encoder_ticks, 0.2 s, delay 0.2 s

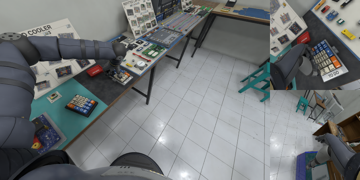R joints 88 146 -77 110 -99 66 -156, 107 -700 1008, 0 0 -100, 53 -85 0, 96, tips 15 -12 123, 21 106 124, 4 106 125, -13 107 122, -28 104 102. L joints 99 34 -110 96 71 -90 124, 569 205 880, -7 -13 -99, -49 -86 15, 22, tips 16 -21 106, 17 -72 106, 6 -43 74, -10 -41 66, -21 -39 59. Torso joints 632. Base. Camera 123 12 1337, 61 10 -78, 16 -99 0
3054,3712,1168,3295,921,2804,270,96,15,-12,123,21,106,124,4,106,125,-13,107,122,-28,104,102,3170,2440,799,3139,2859,1029,3455,22,16,-21,106,17,-72,106,6,-43,74,-10,-41,66,-21,-39,59,632,0,0,2048

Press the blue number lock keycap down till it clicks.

3051,3707,1169,3296,918,2806,277,96,15,-12,123,21,106,124,4,106,125,-13,107,122,-28,104,102,3147,2432,793,3126,2851,1046,3456,22,16,-21,106,16,-73,108,6,-43,74,-10,-41,65,-21,-38,59,631,0,0,2048
